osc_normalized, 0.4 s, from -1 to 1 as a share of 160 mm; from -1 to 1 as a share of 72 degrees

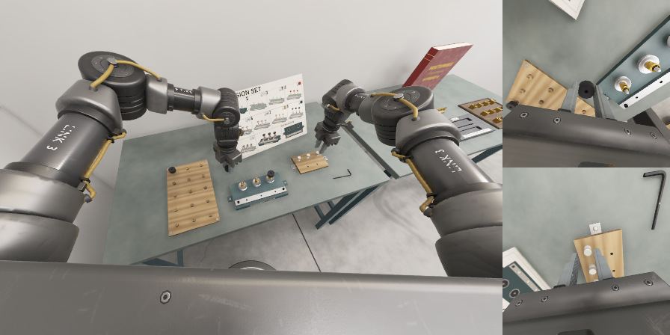R 677 -308 58, 0 0 -100, -94 -33 0, 29. L 526 111 92, -1 9 -100, -68 -73 -6, 28. Base. Camera 123 2 653, 59 2 -81, 3 -100 0

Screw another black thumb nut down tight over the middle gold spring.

[0.000, 0.000, 0.000, 0.000, 0.000, 0.000, 0.47, -0.140, -0.525, 0.073, -0.049, -0.017, 0.200, 1.00, 0.000, 0.000, 0.000]
